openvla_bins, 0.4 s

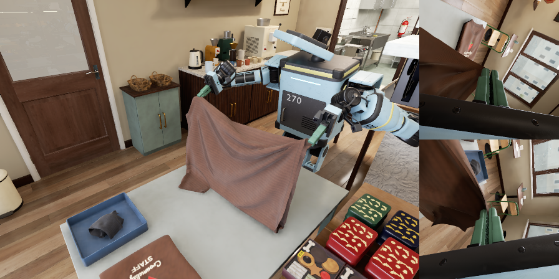R -45 -216 1137, -66 70 -25, -35 -60 -72, 2. L 339 6 760, -67 70 -25, -24 -52 -82, 3. Base. Camera 1649, 0 -86 -51

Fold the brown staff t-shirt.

151 142 160 141 136 115 3 151 142 160 137 140 114 12 128 128 128
